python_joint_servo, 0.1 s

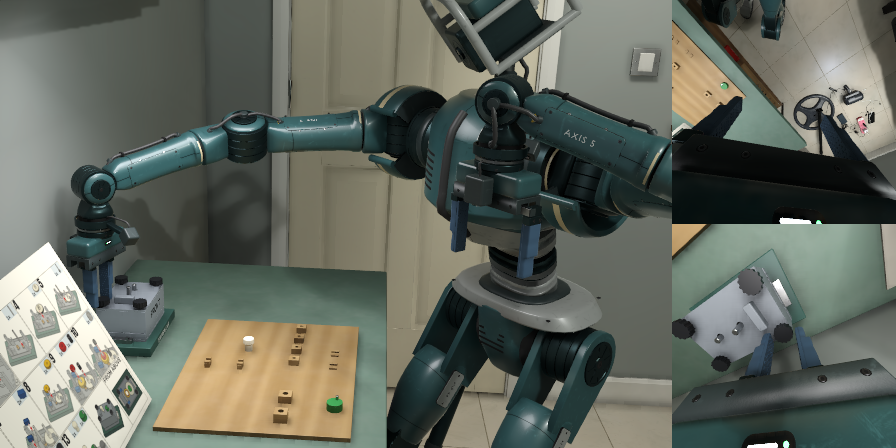R joints 89 32 -110 35 106 -77 57, 619 -389 99, 0 -1 -100, 83 56 0, 31. L joints 109 67 -79 130 115 -106 68, 308 249 314, 0 0 -100, 0 100 0, 110. Torso joints 364. Base. Camera 1094 943 671, -58 -76 -30, -80 59 3
right.servo_j([1.552, 0.552, -1.927, 0.608, 1.856, -1.348, 1.000])
right.gripper.move(0.031)
left.servo_j([1.909, 1.162, -1.381, 2.264, 2.009, -1.857, 1.180])
left.gripper.move(0.110)
torso.move(0.364)
base.move(0.000, 0.000, 0.000)

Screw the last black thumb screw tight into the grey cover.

right.servo_j([1.541, 0.534, -1.918, 0.584, 1.851, -1.353, 0.454])
right.gripper.move(0.037)
left.servo_j([1.905, 1.163, -1.384, 2.268, 2.003, -1.852, 1.180])
torso.move(0.366)
